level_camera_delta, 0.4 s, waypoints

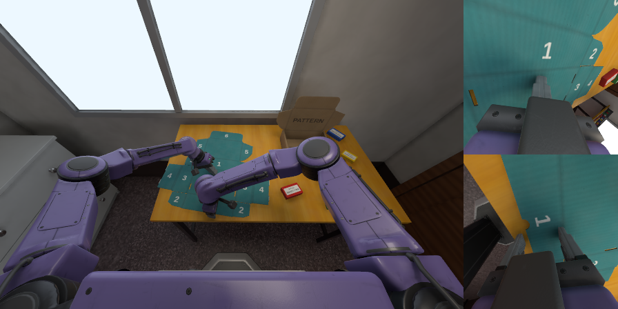R -77 679 242, 1 100 6, 17 -6 98, 70. L -88 680 422, 50 86 -8, 85 -50 -15, 0. Base. Head 0 52. Camera 1455, 0 78 62, 100 0 0

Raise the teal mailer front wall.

R505504519500500500500 L499514497499500501501
